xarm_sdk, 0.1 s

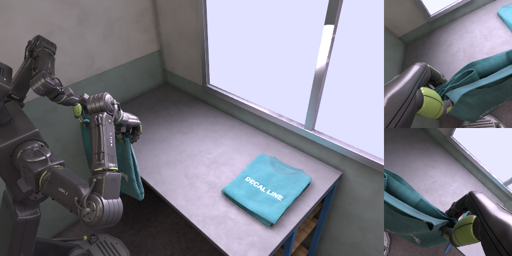R 319 -295 425, -14 11 -98, 96 26 -11, 4, tips 16 37 124, 21 57 126, 5 57 125, -13 51 122, -27 53 109. L 265 -97 425, -8 -16 -98, -96 -27 12, 5, tips 15 -38 123, 21 -58 125, 4 -58 125, -12 -55 122, -28 -56 110. Base. Camera -5 -1088 1061, 50 63 -60, 74 -66 -7
right.set_servo_cartesian([318.8, -294.6, 425.4, -173.9, -7.9, 104.2])
right.set_gripper_position(39)
right.move_thumb(16.3, 37.4, 124.0)
right.move_index(20.6, 57.0, 125.6)
right.move_middle(4.5, 56.7, 125.1)
right.move_ring(-12.7, 51.3, 121.9)
right.move_little(-27.5, 52.9, 109.2)
left.set_servo_cartesian([265.2, -97.2, 424.6, 172.9, -7.4, -73.4])
left.set_gripper_position(45)
left.move_thumb(15.2, -38.2, 123.1)
left.move_index(21.0, -58.2, 125.0)
left.move_middle(4.0, -58.5, 124.9)
left.move_ring(-12.4, -54.6, 122.1)
left.move_little(-28.1, -56.4, 109.7)
base.move(0.0, 0.0, 0.0)

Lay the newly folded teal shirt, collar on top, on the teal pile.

right.set_servo_cartesian([320.3, -296.2, 424.7, -173.9, -7.9, 104.2])
right.set_gripper_position(0)
right.move_thumb(16.1, 49.6, 119.9)
right.move_index(20.2, 49.2, 122.8)
right.move_middle(3.9, 53.9, 124.2)
right.move_ring(-12.4, 50.5, 121.2)
right.move_little(-27.6, 53.4, 109.2)
left.set_servo_cartesian([266.7, -98.7, 424.4, 172.9, -7.4, -73.4])
left.set_gripper_position(0)
left.move_thumb(16.6, -46.6, 120.4)
left.move_index(20.5, -53.3, 123.5)
left.move_middle(4.1, -56.2, 124.0)
left.move_ring(-12.4, -54.5, 121.9)
left.move_little(-28.0, -56.3, 109.7)
base.move(33.6, -24.9, -1.0)
